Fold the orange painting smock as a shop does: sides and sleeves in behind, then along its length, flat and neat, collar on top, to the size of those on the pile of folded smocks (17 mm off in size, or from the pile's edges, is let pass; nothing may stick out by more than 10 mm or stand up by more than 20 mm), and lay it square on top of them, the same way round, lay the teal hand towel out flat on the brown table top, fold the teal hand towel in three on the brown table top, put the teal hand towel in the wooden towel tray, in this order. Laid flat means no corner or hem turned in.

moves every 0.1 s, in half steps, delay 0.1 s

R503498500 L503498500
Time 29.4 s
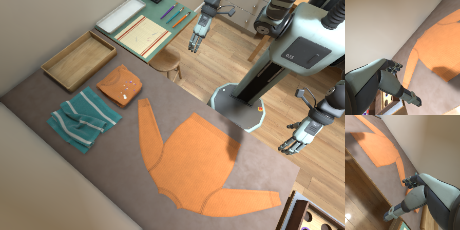C569 R541647394500600499449500414081t513490603i518589604m503590605r489590602e601567397 L613643284499600500551501586081t513510603i518411604m503411605r489410602e687572338

E490502
E465508
E432515
E403522
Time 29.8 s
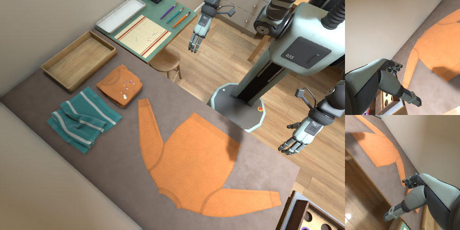C569 R541647394500600500449500414081t513490603i518589604m503590605r489590602e601567396 L613643284499600500551501586081t513510603i518411604m503411605r489410602e687572338

E387525
E389525
E410520
E444513
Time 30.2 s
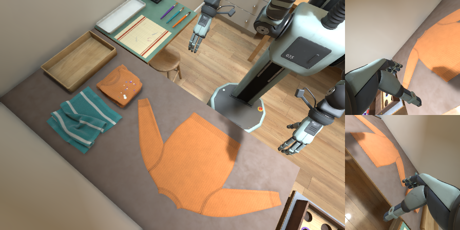C569 R541647394500600499449500414081t513490603i518589604m503590605r489590602e601567396 L613643284499600500551501586081t513510603i518411604m503411605r489410602e687572338

hold
hold
hold
hold
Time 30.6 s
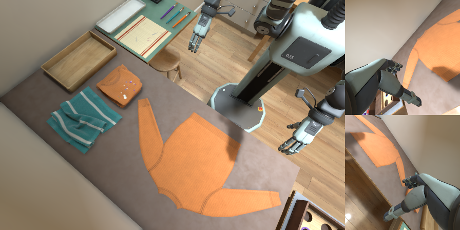C569 R541647394500600499449500414081t513490603i518589604m503590605r489590602e601567396 L613643284499600500551501586081t513510603i518411604m503411605r489410602e687572338

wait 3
B505497498
B515492495
B526486492
B535481490
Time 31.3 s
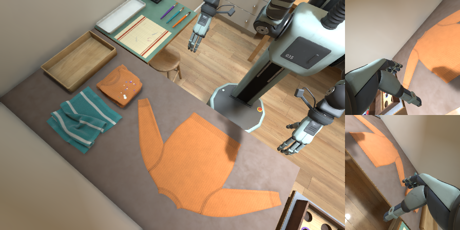C569 R538646394500600499448499414081t513490603i518589604m503590605r489590602e595567394 L609642283499600499552501586081t513510603i518411604m503411605r489410602e680572334

L492504497 B542477488
B547474486
B551472484
B552472483
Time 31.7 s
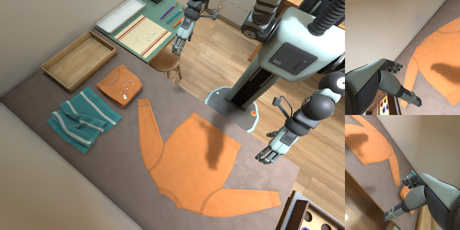C569 R520647388500600500445500416081t513490603i518589604m503590605r489590602e581567388 L588643275499600500554500584081t513510603i518411604m503411605r489410602e663572325

B551472484
B548473485
B544476487
B537480489
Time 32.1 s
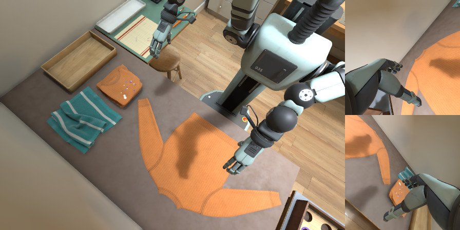C569 R497647383501600500441500419081t513490603i518589604m503590605r489590602e557567380 L558643267499600500558500581081t513510603i518411604m503411605r489410602e637572313

B528485491
B519490494
B509496497
hold
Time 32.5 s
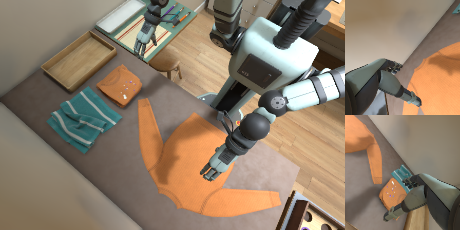C569 R482647380501600499439500421081t513490603i518589604m503590605r489590602e544567375 L541643262499600500561500579081t513510603i518411604m503411605r489410602e622571307

hold
hold
R498502500
hold
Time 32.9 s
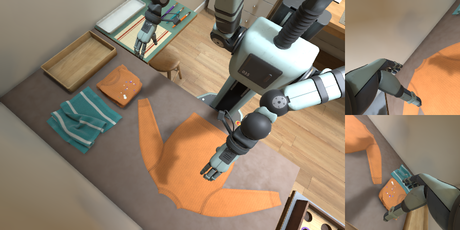C569 R484646381500600499439500421081t513490603i518589604m503590605r489590602e544567375 L542642263499600500561501579081t513510603i518411604m503411605r489410602e621572307

hold
hold
hold
R504494500 L504496500
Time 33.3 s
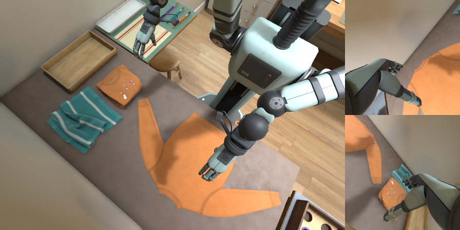C569 R483647381500600499439500421081t513490603i518589604m503590605r489590602e543567375 L541643263499600500561501579081t513510603i518411604m503411605r489410602e621572306

R502484500e498486498 L502486500e496488498
R502468500e496470498 L502468500e496470498
R502456500e498458498 L502456500e498460500
R504454502e500458500 L504452502e498460500
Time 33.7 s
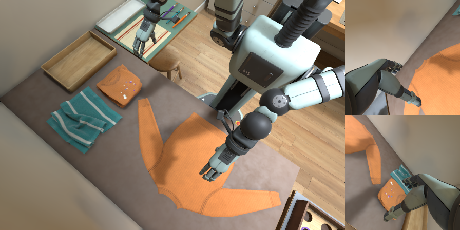C569 R483643380500600499439500421081t513490603i518589604m503590605r489590602e544564375 L541639262499600500561501579081t513510603i518411604m503411605r489410602e621568307

R504458502e498460500 L504458502e498462498
R504470500e494468498 L504470500e496468496
R502486498
hold
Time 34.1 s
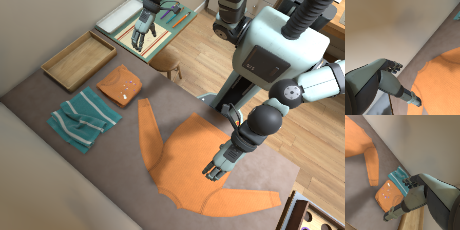C569 R483634381500600499439500421081t513490603i518589604m503590605r489590602e543555375 L542630263499600500561501579081t513510603i518411604m503411605r489410602e621559306

hold
hold
hold
R504498502 E502500
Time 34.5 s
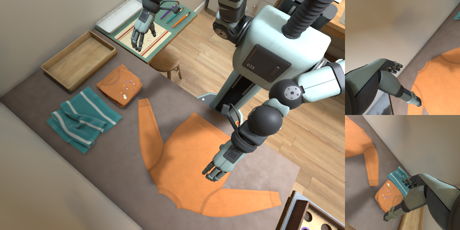C569 R483634380500600499439500421081t513490603i518589604m503590605r489590602e543555375 L541631262499600500561501579081t513510603i518411604m503411605r489410602e621559306

E520500
E550500
E584500
E609500
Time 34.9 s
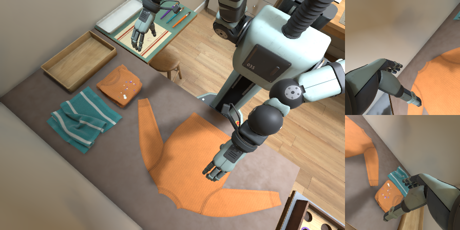C569 R483634381500600499439500421081t513490603i518589604m503590605r489590602e543555375 L541630263499600500561501579081t513510603i518411604m503411605r489410602e621559306

E619500
E610500
E585500
hold
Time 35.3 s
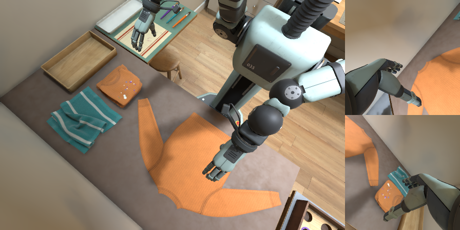C569 R483634381500600499439500421081t513490603i518589604m503590605r489590602e543555375 L541630263499600500561501579081t513510603i518411604m503411605r489410602e621559306

hold
hold
hold
hold
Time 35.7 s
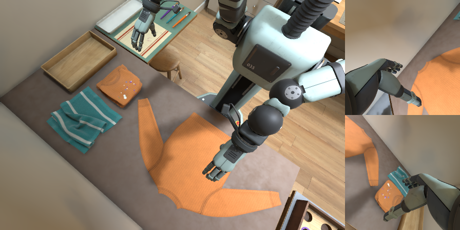C569 R483634381500600499439500421081t513490603i518589604m503590605r489590602e543555375 L541630263499600500561501579081t513510603i518411604m503411605r489410602e621559306

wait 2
R504498496500502500500 L513500499500498500500
R504500493500504500500t500501500i500499500m500498500r500498500 L524502496500496500500t500499500i500501500m500502500r500502500
R506502486500506500500t500505501i500497501 L537504492500492500500t500495501i500503501
R506506480500508500500t500501500i500499500m500499500r500499500 L551508489500490500500t500499500i500501500m500501500r500501500
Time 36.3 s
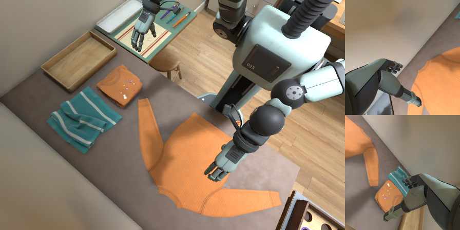C569 R483635380501600499438500422081t513490603i518589604m503589605r489590602e544555374 L544631262499600500560501580081t513510603i518411604m503411605r489410602e623559306

R504508473500512500500t500505501i500497501m500499500r500498500 L565512486500488500500t500496501i500503501m500501500r500502500
R506512469500514500500t500502501m500498500 L576518483500484500500i500503500m500502500
R506516466501514501500t500503501m500499500r500496500 L585522480500482500500t500497501i500502501m500501500r500504500
R504522465500516503500t500508501i500495501m500498500r500495500 L588526480500482500500t500491501i500505501m500502500r500505500
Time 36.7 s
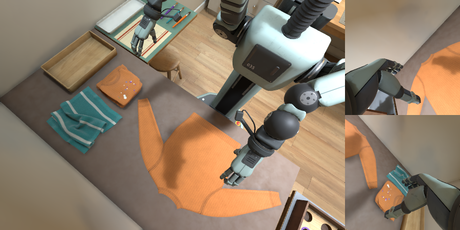C569 R483637373501600500430500428079t513494605i518585605m503587605r490587602e547558366 L559634258499600500550501587079t513506604i518416605m503413605r490413602e633556304

R502526465499516501500t500501500i500499500r500499500 L586530479500482500500t500499500i500502500r500501500
R500530466500516500500t500502499i500497499m500495500r500498500 L585534478500484500500t500497500i500504500m500505500r500503500
R500532466500514500500t500501499i500497499m500495500r500496500 L582536478500484500500i500502499m500505500r500504500
R500532469500514500500m500495500 L576536480501484499500i500502500m500505500
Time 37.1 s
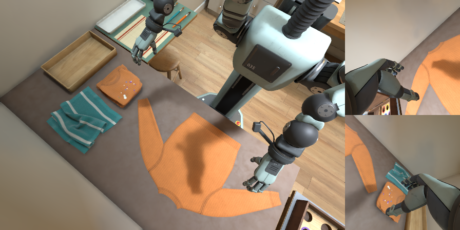C569 R483643367500600500423500436073t513498605i518582606m503585605r490584602e549561359 L575641254499600500540501592072t513502605i518419606m503415605r490416602e640555302

R500520483t500505500i500497500m500498500e509504492 L548522489501490499500t500494500i500502500m500502500
Rt499500500i500499500m500497500e510476530 Lt500482500i500509501m500505500
R500498506499502501500t500499500m500498500e508464548 Lt500501500i500499500m500501500
Re507466552 Lt500505499i500498499m500501500
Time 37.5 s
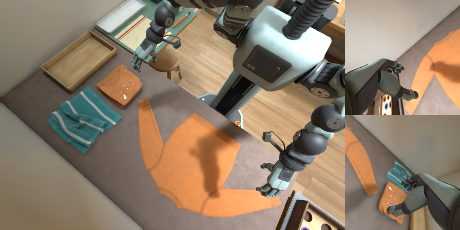C569 R483647362500600500419501441065t513502604i518578605m503580605r490579602e551562358 L586646250500600501533499594061t513495605i518423606m503420605r490420602e645556299

Rt500501500i500499500e504468552 Lt500507499i500498499m500502500r500503500
R500510492500504500500r500497500e499486527 L521512493500494500500
R500528477500508500500t500508501i500495501m500498500r500495500e494508486 L552532482500488500500t500501500i500501500m500501500r500501500
R499540467500512500500t500502500i500498500r500499500 L572546476500486500500t500497500i500503500m500503500r500502500
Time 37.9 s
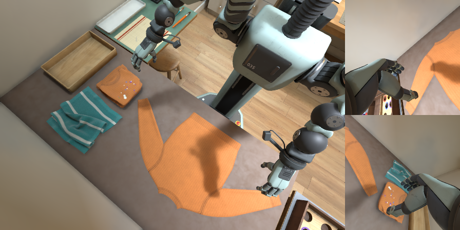C569 R483648362500600500418500442065t513501604i518578605m503579605r490579602e552555368 L587646250500600500531500595063t513498604i518423605m504423605r490422602e645556299

R497544466501514501500t500503500i500497500m500495500r500497500 L575550473500484500500t500495500m500501500r500505500
R496548470501514501500t500502500i500497500m500495500r500496500 L574552475500484500500t500482500i500510501m500505500
R494550475500514500500t500503500i500496500m500495500 L571552475500484500500t500499500i500503500m500503500r500502500
R490552476499514501500t500504500i500495500m500495500r500495500e475526474 L567554473500484500500t500499500i500504500m500505500r500503500
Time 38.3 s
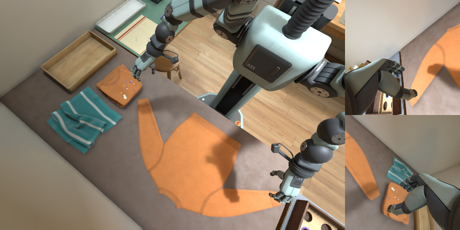C569 R482658355500600501413500451057t513505605i517574605m503575605r490575602e550562358 L603658244500600500520500598054t513492605i518427605m504425605r490426602e651560293

R490554476499512501500i500496500m500495500r500496500e469522486 L565556472500486500500t500497500m500501500r500505500
R490558476500512500500t500503500i500496500m500495500r500496500e470532476 L561558470499486499500t501482497i500508499m500504499
R489560477500512500500t500503500i500497500r500497500e468536476 L557562469499486501500t500501500i500501500m500502500r500501500
R487562479499510501500t500504500i500497500m500497500r500497500e463540477 L551564472499488501500t500502500i500503500m500505500r500502500
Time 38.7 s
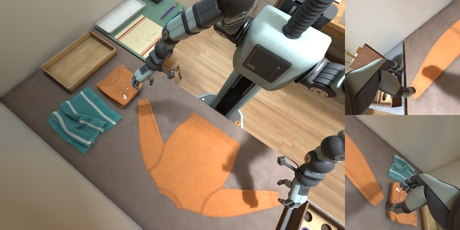C569 R480670349500600500409500459048t513508605i517569605m504569605r490569602e544568353 L617670237500600500508500600042t513485605i517432605m504429605r490431602e655566284

R490564482499508501500m500499500r500497500 L547564476500490500500t499506501m500501501r500501500
R492562486500508500500t501515498i500491499m500495499 L537558480500492500500i500502500m500503500r500504500
R493552490500506500500t500501500i500498500m500498500 L531550486500492500500t500498500m500501500
R496538493t500503500i500498500 L523536492t500491499i500505500m500503500e506532477
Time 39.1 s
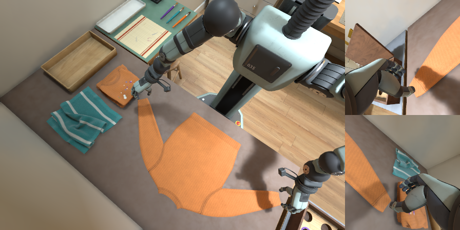C569 R477686344500600500406500467034t513517604i517562605m504565605r490566602e536579346 L628686230500600500500500600040t513487605i517435605m504433605r490433602e658578274

R497526497500502500500t499495500i500503500 L514522494t500499500i500501500m499500500e504524484
R499514499 L507512499500498500500m500502500e500514492
Rt500498500 Lt500504500
Li500499500
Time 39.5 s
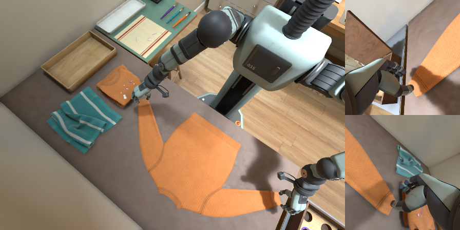C569 R476691343500600500405500468037t512515604i517564605m504565605r490566602e535583344 L631691229500600500498500600036t513483605i517437605m503434605r490435602e659581272

R500498503
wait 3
R500498506 L500496503
hold
hold
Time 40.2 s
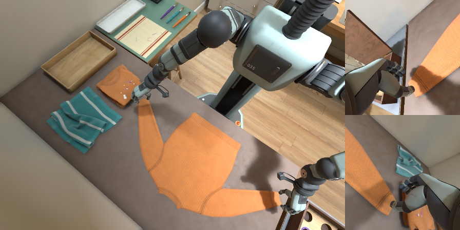C569 R476691343500600500405500468038t513514604i517565605m504565605r490566602e535582344 L631691229500600500497500600038t513486604i518436605m504435605r490435602e659581272

L500500503
R500506503 L500506503
R500516503500502500500 L500516503
R500530503 L503528503
R500540503497502500500 L503538503
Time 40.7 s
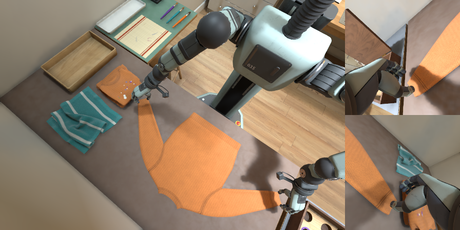C569 R476692344500600500405500468038t513514604i517565605m504565605r490566602e534584344 L631692229500600500497500600038t513486604i518436605m504435605r490435602e658582271

R500544506 L503542503497500500500
R500542506500502500500 L500540503
R500532503 L501532504
R500520503 L503520503
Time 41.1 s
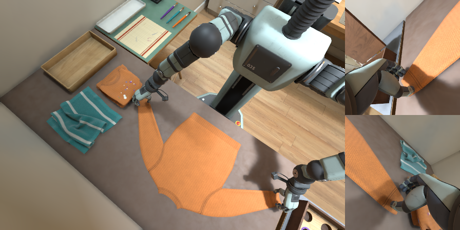C569 R476701344500600500405500470038t513514604i517565605m504565605r490566602e530591342 L631702229500600499497501600038t513486604i518436605m504435605r490435602e656589267

R500508503 L501508501
hold
L500498503
hold
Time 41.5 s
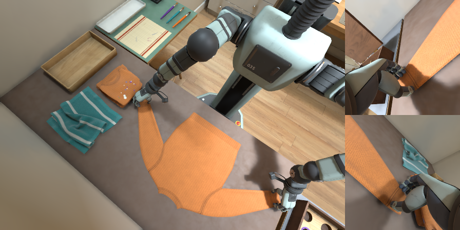C569 R476704344500600500405500470038t513514604i517565605m504565605r490566602e529594341 L631704229500600499497501600038t513486604i518436605m504435605r490435602e655592266

R500500503
R500504503 L501504501
R500510503 L501510501
hold
hold
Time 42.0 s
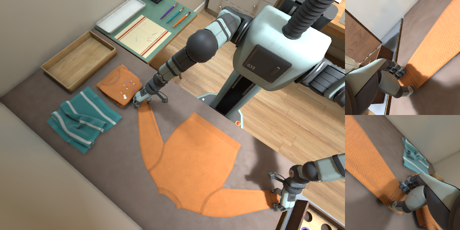C569 R476706345500600500405500470038t513514604i517565605m504565605r490566602e529595341 L632706229500600499497501600037t513486604i518436605m504436605r490435602e655593266

R501500501
L500500503
hold
R500502503 L500504503
R500506503 L500506503i500499500
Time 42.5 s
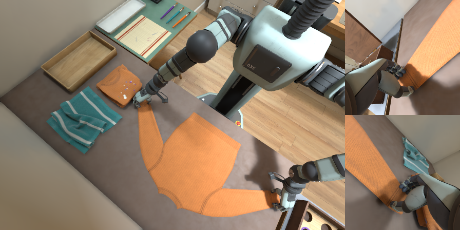C569 R476706344500600500405500470038t513514604i517565605m504565605r490566602e529595341 L632706229500600499497501600037t513486604i517436605m504436605r490435602e654593266

L500506503
R500502500
Lm499499500
Lm499499501
Li501499501
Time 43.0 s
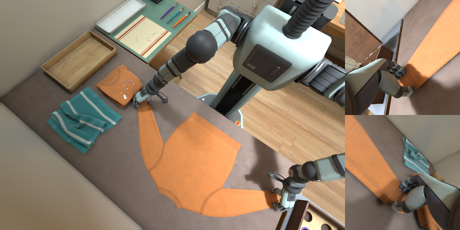C569 R476707345500600500405500470038t513514604i517564605m504564605r490566602e529596341 L631706229500600499497501600037t512486604i517436605m503436605r490435602e654593265

L500508503
R501506501 L501512501
R500508500
Rm499501500 Li501498500m500498501
hold
Lt501500501
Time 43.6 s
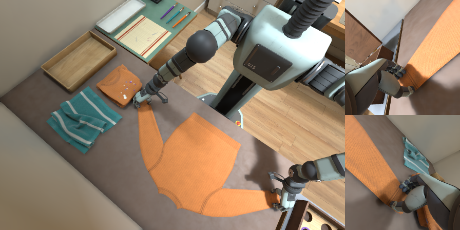C569 R476707345500600500405500470038t513514604i517564605m503564605r490566602e528596341 L631706229500600498497502600037t512486604i518436605m503436605r490435602e654593265

Ri500500501m500501501 L501512504m500497501
R501506501t500502500i500499501m500500501r500498500 Lt500499500i500501500m500500501r500502500
R501504501t500506499i500498500m500499500r500495500 L501508504t500495499i500503500m500502500r500505500
R501502501t501520496i500490498m500495499r500494500 L500504503t501484497i500509499m500505499r500507500
Rt503534488i500481494m501490497r500495500 Lt503470490i499517496m500510497
Rt504537483i500477492m501487496r500496500 Lt504463483i499523493m501513496r500504500
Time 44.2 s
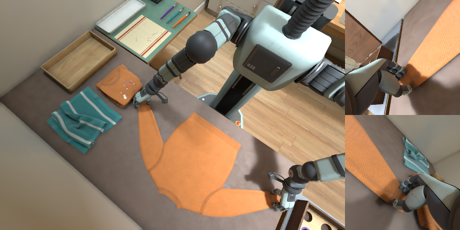C569 R476707344500600500405500470023t513525603i517559605m503561604r490561602e528596341 L631706229500600499497501600025t513477603i518441605m503439605r490440602e654593266

Rt503524489i500484495m500489498r500494500 L503502506t503475489i499517495r500505500
Rt501509497i499491498m500494500r500494500 Lt501491498i500509498m500506500r500506500
Rt500502501i499493499m500497501r500494500 Lt500498501i500507499m500503501r500506500
Rt500500501i499494499r500496500 Lt500501502i500505499m500502501
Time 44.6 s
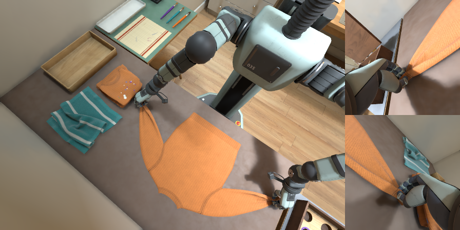C569 R476707345500600500405500470000t514540599i517552604m504553604r490554602e528596341 L631706229500600499497501600000t514460599i517448604m504448604r490447602e654593266

Rt500496502i500497499m500499500r500499500 Lt499505502i500503499m500500501r500501500
Rt499489504i500501501m500502501r500502500 Lt499511504i501498501m500497501r500497500
Rt499485504i500505501m500504501r500505500 Lt499514504i501495501m500496501r500495500
Rt499486504i500506502 Lt499513503i501494501m500495501r500495500
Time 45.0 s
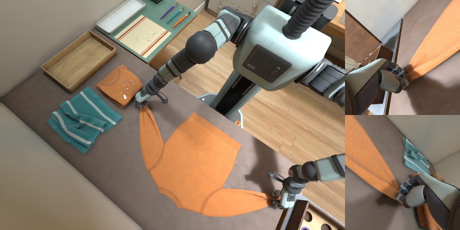C569 R476707345500600500405500470006t513533602i517551604m504553604r490553602e528596341 L631706229500600499497501600006t513467602i517449604m504448604r490447602e654593266

Rt499490502i500506501m500504501 Lt499511502i500494501
Rt500497501i500501501m500500501r500499500 Lt499506501i500497501m499499501r500501500
Rt500505499i500498499m500499500r500495500 Lt500501501i500497501m500499501
Rt501512497i500494498m500497499r500494500 Lt501489498i500503500m500502500r500505500
